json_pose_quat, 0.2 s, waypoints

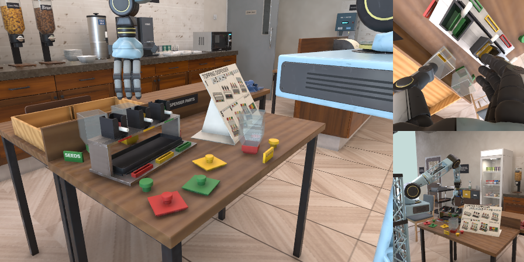R 755 285 224, -1 1 -100, -86 52 2, 96, tips 0 -61 176, 30 58 178, 0 59 178, -30 58 178. Base. Camera -181 686 409, 76 -56 -33, -59 -81 -1
{"arm": {"position": [0.755, 0.285, 0.224], "rotation": [0.003, 0.492, -0.871, -0.009], "gripper": 0.096, "thumb": [0.000, -0.061, 0.176], "index": [0.030, 0.058, 0.178], "middle": [0.000, 0.059, 0.178], "ring": [-0.030, 0.058, 0.178]}, "base": [0.000, 0.000, 0.000]}

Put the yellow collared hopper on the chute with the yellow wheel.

{"arm": {"position": [0.798, 0.282, 0.214], "rotation": [-0.001, 0.370, -0.929, -0.006], "thumb": [0.000, -0.060, 0.175], "index": [0.030, 0.059, 0.178], "middle": [0.000, 0.058, 0.178]}}
